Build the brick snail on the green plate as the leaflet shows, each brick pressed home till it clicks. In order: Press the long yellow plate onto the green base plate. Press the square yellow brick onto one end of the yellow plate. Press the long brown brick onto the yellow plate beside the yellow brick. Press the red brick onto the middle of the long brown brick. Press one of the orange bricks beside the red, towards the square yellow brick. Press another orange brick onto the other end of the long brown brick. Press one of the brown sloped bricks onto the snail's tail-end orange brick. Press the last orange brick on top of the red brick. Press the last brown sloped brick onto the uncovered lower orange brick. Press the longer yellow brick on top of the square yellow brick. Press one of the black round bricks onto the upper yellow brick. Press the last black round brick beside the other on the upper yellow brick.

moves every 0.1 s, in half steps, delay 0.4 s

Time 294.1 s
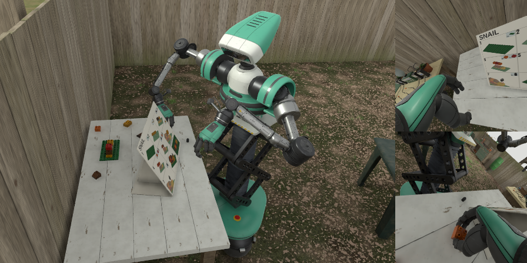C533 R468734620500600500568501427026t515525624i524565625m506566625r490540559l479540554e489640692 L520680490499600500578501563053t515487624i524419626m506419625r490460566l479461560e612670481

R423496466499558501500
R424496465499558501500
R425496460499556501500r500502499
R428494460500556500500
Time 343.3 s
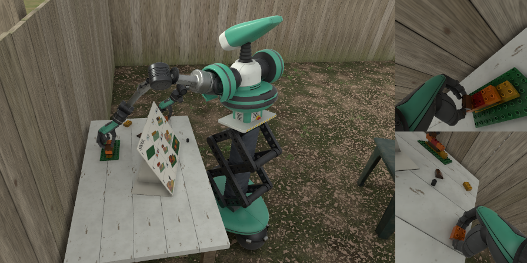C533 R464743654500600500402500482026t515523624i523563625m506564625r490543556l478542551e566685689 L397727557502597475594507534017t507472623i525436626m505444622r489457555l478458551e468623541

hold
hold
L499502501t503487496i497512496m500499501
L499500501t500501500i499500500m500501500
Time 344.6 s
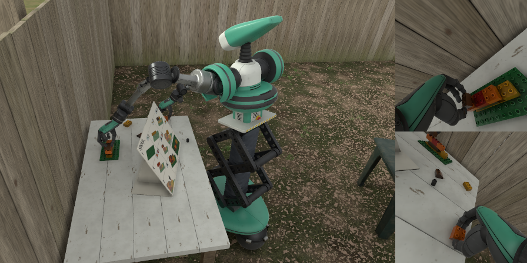C533 R464743654500600500402500482026t515523624i523563625m506564625r490543556l478542551e566685689 L397726557502597475594507535023t509475623i526430626m505444621r489457555l478458551e469621541

L500496500m500497500r500500502l500500503
Lr500500502
Lm500499500
Lr500500502l501500501
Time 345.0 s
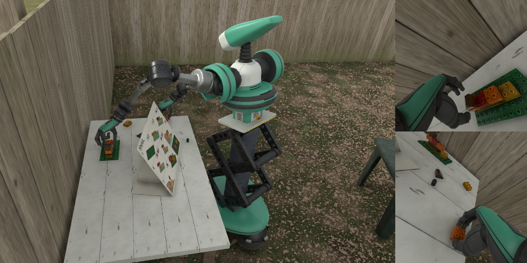C533 R464743654500600500402500482026t515523624i523563625m506564625r490543556l478542551e566685689 L397724557502597475594507534051t514486624i524419625m506422625r490459562l478461556e469620541

Ll501500501
hold
Lr500500501
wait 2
L501500499506506500500
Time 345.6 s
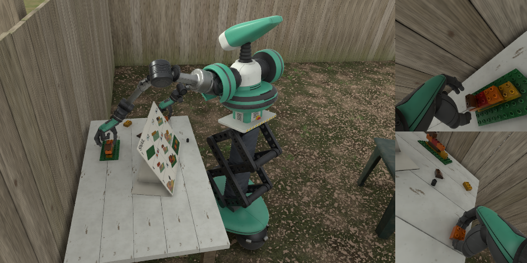C533 R464743654500600500402500482026t515523624i523563625m506564625r490543556l478542551e566685689 L397724557502597475594507534052t515486624i524419625m506420625r490459566l479461559e469620541

L501500496511512500500
L501500493518518501500
L501502493523520500500
L501502493524522498500
L501500493521520498500
L503500494517516500500
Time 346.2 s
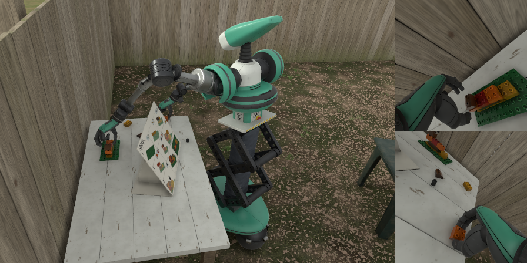C533 R464743654500600500402500482026t515523624i523563625m506564625r490543556l478542551e566685689 L398724556500598482596505527052t515486624i524419625m506420625r490459566l479461559e472617539

L501500496513512498500
hold
L500500500
hold
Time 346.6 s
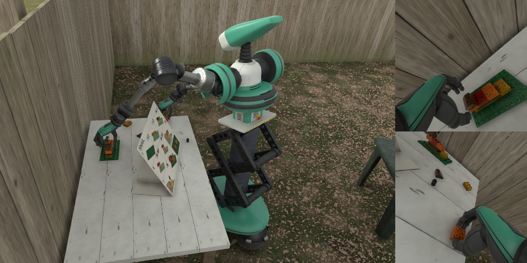C533 R464743654500600500402500482026t515523624i523563625m506564625r490543556l478542551e566685689 L398725556500600497599501514052t515486624i524419625m506420625r490459566l479461559e475615536

hold
hold
Rt503531490m500490496 L499506504t500495500i500505500m500505500
L497512509
L497518509i500505500
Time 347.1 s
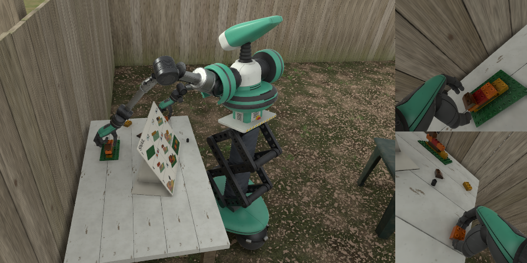C533 R464743654500600500402500482026t515523624i523563625m506564625r490543556l478542551e566685689 L398725556500600500599500511052t515486624i524419625m506420625r490459566l479461559e475614536

L499520504t500496500i500505500m500505500
L499516501t500496500i500505500
L500512500i500505500m500505500
L500506500t500496500i500505500m500505500
Lt500496500i500505500
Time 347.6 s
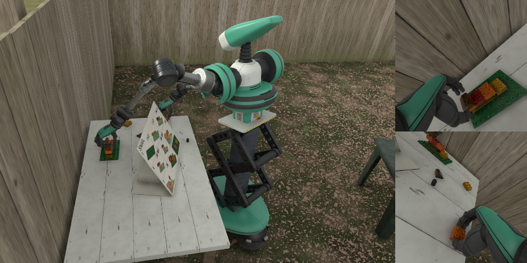C533 R464743654500600500402500482026t515523624i523563625m506564625r490543556l478542551e566685689 L398728557500600500599500511043t515482624i524424626m506424625r490459566l479461559e474618535

Lt500496500i500506500m500505500
Lt500496500i500506500m500505500
Lt500501500i500506500m500499500
Li500506500m500499500
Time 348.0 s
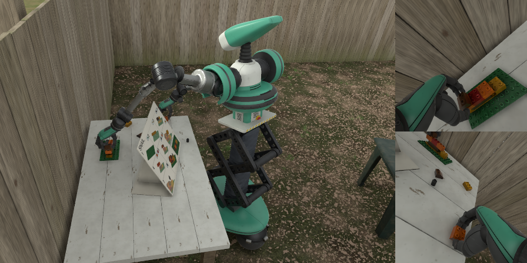C533 R464743654500600500402500482026t515523624i523563625m506564625r490543556l478542551e566685689 L397730557500600500599500511032t515478624i524431626m506431625r490459566l479461559e474619534

Li500506500
Li500506500
Li500507500
Li500507500
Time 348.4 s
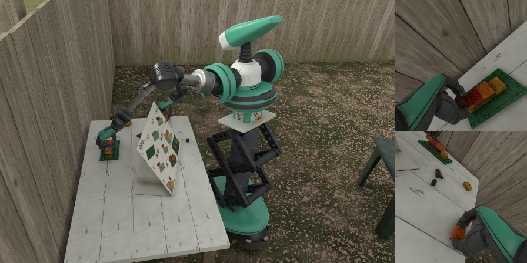C533 R464743654500600500402500482026t515523624i523563625m506564625r490543556l478542551e566685689 L397730557500600500599500511027t515477624i524438626m506432626r490459566l479461559e474619534

Lt500496500i500503499m500502500
Lt501484497i498507497m500508498r500500498l500500499
Lt502477494i497509495m500512496r500500497l500500497
Lt501482495i498507497m500511496l501500497
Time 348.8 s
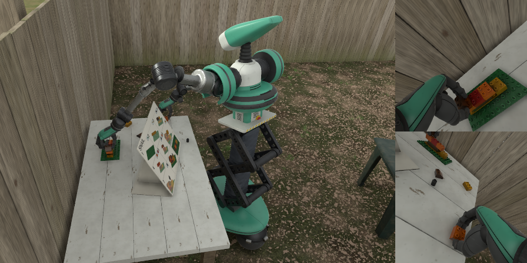C533 R464743654500600500402500482026t515523624i523563625m506564625r490543556l478542551e566685689 L397730557500600500599500511024t515477624i524445626m506432626r490459566l479461559e474619534

Lt501481494i499506497m499513495r500500497
Lt501480494m499514495r500500497l501499498
Lt501479493i499506497m499516494l500500498
Li499505498r500500497l500500498
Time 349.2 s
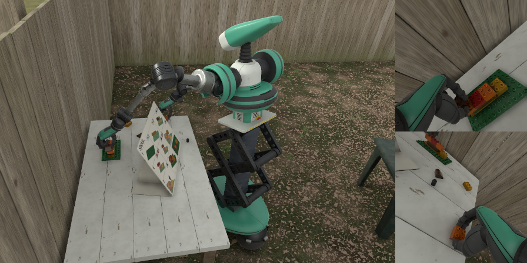C533 R464743654500600500402500482026t515523624i523563625m506564625r490543556l478542551e566685689 L398730557500600500599500511016t515472624i522450624m507432626r490460564l479461557e474619534

Lt501478493l500500498
Lr500499497l500499498
Lt501477492m500517493l500499498
L500500500500502500500i498505498r500499498l500499498
